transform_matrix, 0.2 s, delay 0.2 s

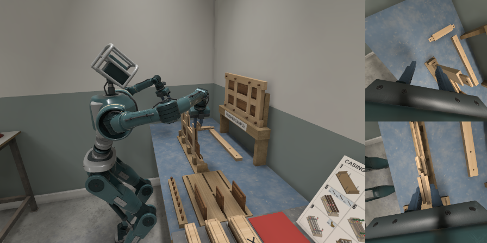R 494 -130 269, -1 32 -95, 100 -1 -1, 21. L 407 400 291, 41 10 -90, 66 -72 22, 50. Base. Camera 164 -1221 692, 20 92 -33, 97 -23 -3
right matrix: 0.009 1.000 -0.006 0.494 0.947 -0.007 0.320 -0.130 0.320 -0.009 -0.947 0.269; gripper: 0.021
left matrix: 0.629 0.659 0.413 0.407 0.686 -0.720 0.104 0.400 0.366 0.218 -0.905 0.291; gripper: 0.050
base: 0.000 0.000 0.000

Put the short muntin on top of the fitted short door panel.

right matrix: 0.009 1.000 -0.005 0.494 0.947 -0.007 0.321 -0.129 0.321 -0.008 -0.947 0.261; gripper: 0.000
left matrix: 0.629 0.659 0.413 0.407 0.686 -0.720 0.104 0.401 0.366 0.217 -0.905 0.291
